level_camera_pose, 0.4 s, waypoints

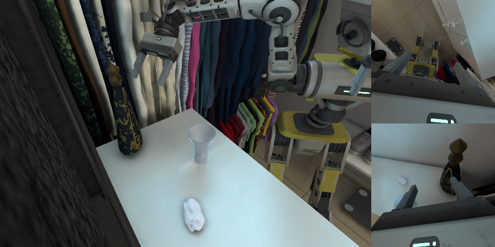R -112 303 570, -38 66 -65, -86 0 50, 83. L 463 288 450, 0 100 0, -98 0 19, 110. Camera 559, -1 64 77, 100 2 0
R472576392462566435414500550083 L616572362500600500402500519110

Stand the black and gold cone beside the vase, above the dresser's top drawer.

R459568397446557438424499565083
